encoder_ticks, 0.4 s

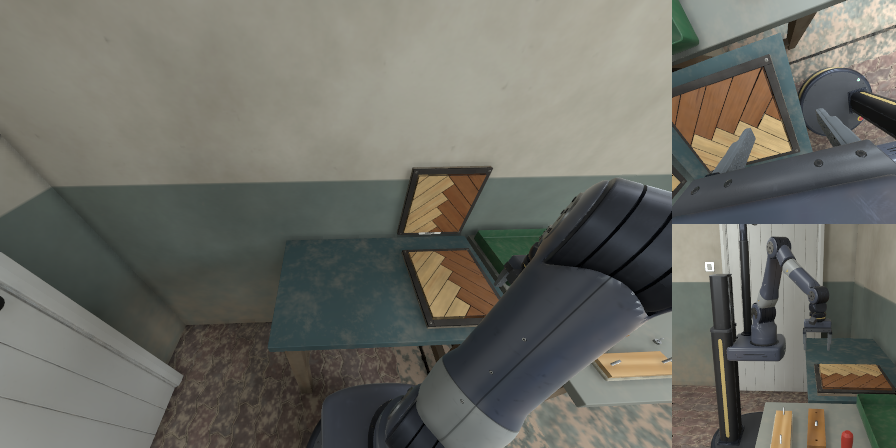R joints 52 30 89 0 62 39, 331 -342 174, 0 1 -100, -100 1 0, 90. Torso joints 500. Base. Camera 25 149 733, 75 -3 -66, -4 -100 0
2637,2390,3056,2051,2750,2487,90,500,0,0,2048

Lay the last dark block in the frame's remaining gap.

done
